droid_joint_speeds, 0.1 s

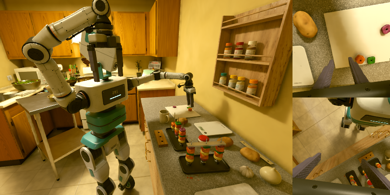R joints 169 24 -128 75 -26 115 -139, 323 -185 1383, 0 0 -100, 0 100 0, 128. L joints 112 67 -111 74 -89 86 -130, 514 539 1022, 12 12 -98, -70 72 0, 46. Torso joints 392. Base. Camera 779 -590 1487, -51 79 -33, 84 54 -2

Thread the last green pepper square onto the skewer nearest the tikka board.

[0.00, 0.00, 0.00, 0.01, 0.00, -0.01, 0.00, 0.00, -0.11, 0.28, 0.01, -0.32, -0.14, -0.21, -0.49, 0.64, 0.002, 0.000, 0.000, 0.00]
